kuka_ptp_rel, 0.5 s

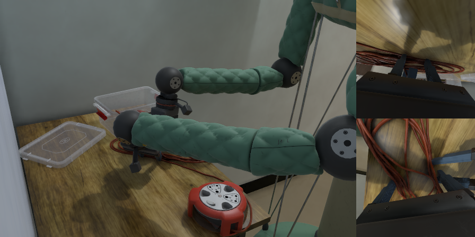R joints 3 3 -23 97 12 -87 55, 624 -22 787, 12 20 -97, 50 83 23, 109. L joints 24 23 -47 80 72 -75 96, 660 35 776, -24 -58 -78, 92 -39 0, 48. Torso joints 945. Camera 657 898 1326, -8 -90 -44, -100 8 3

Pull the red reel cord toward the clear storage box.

R: PTP_REL {A1 2.06, A2 -0.55, A3 -2.00, A4 -2.41, A5 -3.91, A6 -5.01, A7 1.85}
L: PTP_REL {A1 -0.72, A2 -0.65, A3 0.50, A4 -0.12, A5 1.71, A6 0.29, A7 -1.02}
L: GRIP(48.0)
